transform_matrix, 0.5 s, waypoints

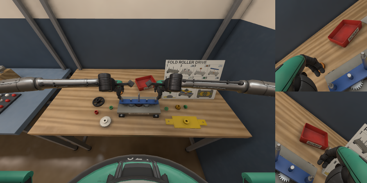R 466 -126 157, 0 5 -100, 100 0 0, 45, tips 15 16 124, 24 77 125, 6 77 125, -10 40 66, -22 39 60. L 465 107 157, -1 -4 -100, -100 1 1, 45, tips 15 -17 124, 24 -77 125, 6 -77 125, -10 -40 66, -21 -39 59. Base. Head 0 47. Camera 90 0 605, 66 0 -75, 0 -100 0
right matrix: -0.003 1.000 -0.003 0.466 0.999 0.003 0.051 -0.126 0.051 -0.003 -0.999 0.157; gripper: 0.045; thumb: 0.015 0.016 0.124; index: 0.024 0.077 0.125; middle: 0.006 0.077 0.125; ring: -0.010 0.040 0.066; little: -0.022 0.039 0.060
left matrix: -0.009 -1.000 -0.006 0.465 -0.999 0.010 -0.044 0.107 0.044 0.006 -0.999 0.157; gripper: 0.045; thumb: 0.015 -0.017 0.124; index: 0.024 -0.077 0.125; middle: 0.006 -0.077 0.125; ring: -0.010 -0.040 0.066; little: -0.021 -0.039 0.059
base: 0.000 0.000 0.000
head: 0.001 0.821

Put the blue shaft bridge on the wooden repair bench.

right matrix: 0.000 1.000 -0.004 0.464 0.999 0.000 0.047 -0.124 0.047 -0.004 -0.999 0.085; gripper: 0.044; thumb: 0.015 0.017 0.124; index: 0.024 0.076 0.125; middle: 0.006 0.076 0.125; little: -0.021 0.039 0.060
left matrix: -0.010 -1.000 -0.004 0.466 -0.999 0.010 -0.044 0.107 0.044 0.004 -0.999 0.083; gripper: 0.044; middle: 0.006 -0.076 0.125; little: -0.022 -0.039 0.059
head: 0.001 0.819
